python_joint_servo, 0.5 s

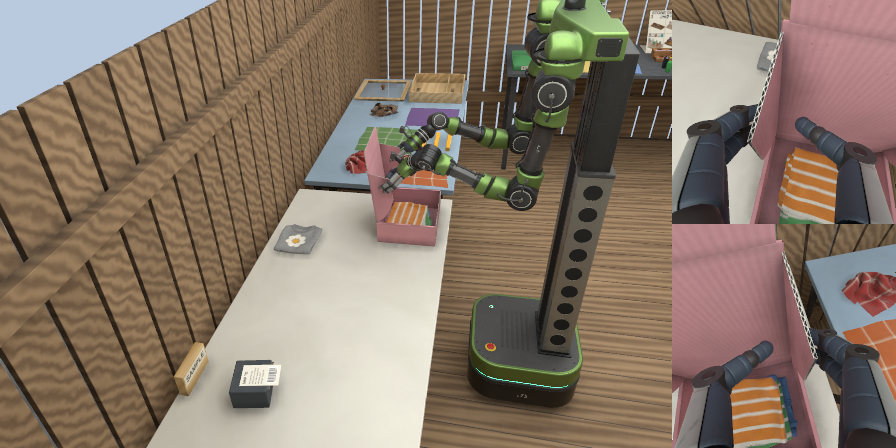R joints -10 1 110 30 -60 86, 627 -115 260, 73 -12 -67, -14 -99 2, 29, tips 0 -20 142, 12 25 146, -12 28 145. L joints -9 1 110 31 -61 86, 627 117 260, 73 11 -67, 14 -99 -2, 30, tips 0 21 142, 12 -26 145, -12 -28 145. Torso joints 757. Base. Camera 305 1863 1299, 24 -79 -56, -97 -24 -7
right.servo_j([-0.166, 0.013, 1.926, 0.517, -1.050, 1.509])
right.gripper.move(0.029)
right.move_thumb(0.000, -0.020, 0.142)
right.move_index(0.012, 0.025, 0.146)
right.move_middle(-0.012, 0.028, 0.145)
left.servo_j([-0.156, 0.015, 1.925, 0.533, -1.061, 1.497])
left.gripper.move(0.030)
left.move_thumb(0.000, 0.021, 0.142)
left.move_index(0.012, -0.026, 0.145)
left.move_middle(-0.012, -0.028, 0.145)
torso.move(0.757)
base.move(0.000, 0.000, 0.000)

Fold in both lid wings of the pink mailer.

right.servo_j([-0.130, -0.028, 1.946, 0.613, -1.048, 1.380])
right.gripper.move(0.025)
right.move_thumb(0.000, -0.019, 0.142)
right.move_index(0.012, 0.022, 0.145)
right.move_middle(-0.012, 0.025, 0.145)
left.servo_j([-0.121, -0.027, 1.943, 0.630, -1.054, 1.369])
left.gripper.move(0.026)
left.move_thumb(0.000, 0.019, 0.142)
left.move_index(0.012, -0.022, 0.145)
left.move_middle(-0.012, -0.024, 0.145)
